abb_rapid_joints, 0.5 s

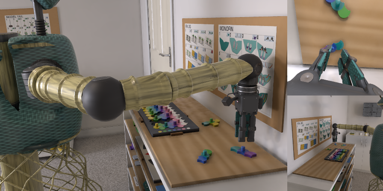R joints 97 65 86 87 -87 -93 32, 773 -535 76, -1 1 -100, 17 99 1, 30. Torso joints 530. Base. Camera 329 -1420 479, 12 96 -26, 99 -13 -5
MoveAbsJ [96.7,65.5,86.4,87.3,-86.7,-93.3,31.6], vmax, fine, tool0;
g_MoveTo 30.0;
Set_torso [529.6];
Set_base [0.0,0.0,0.0];

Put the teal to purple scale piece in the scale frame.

MoveAbsJ [96.3,65.4,85.6,85.7,-87.4,-91.8,31.5], vmax, fine, tool0;
